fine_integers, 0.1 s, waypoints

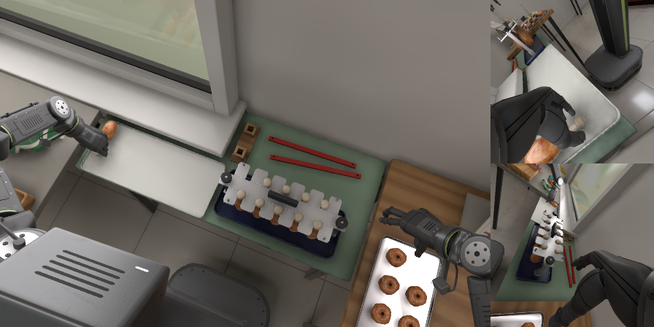R 410 -377 1033, 0 0 -100, 50 86 0, 81, tips 13 -11 103, 20 88 105, 5 90 105, -9 34 55, -18 33 50. L 387 481 783, 0 19 -98, 1 98 19, 18, tips 12 -18 104, 13 -60 105, 5 -36 62, -8 -34 56, -18 -33 50. Base. Camera 159 -131 1839, 32 15 -93, 38 -92 -2
41001,-37697,103293,-8195,-30308,-49,8060,1250,-1070,10302,2035,8817,10465,529,8987,10533,-855,3387,5542,-1829,3253,4990,38690,48082,78325,-231,-31277,-2937,1811,1217,-1759,10420,1293,-6043,10501,524,-3617,6183,-812,-3381,5562,-1810,-3282,5046,0,0,0

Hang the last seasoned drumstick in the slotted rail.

40971,-37752,103249,-8225,-30254,-27,7972,1248,-1078,10299,2113,8956,10407,518,9006,10575,-859,3372,5495,-1765,3267,4918,38596,48059,77974,-434,-31270,-2888,1790,1228,-1739,10422,1288,-6037,10502,522,-3626,6203,-814,-3335,5588,-1762,-3274,5018,-14,-61,-5
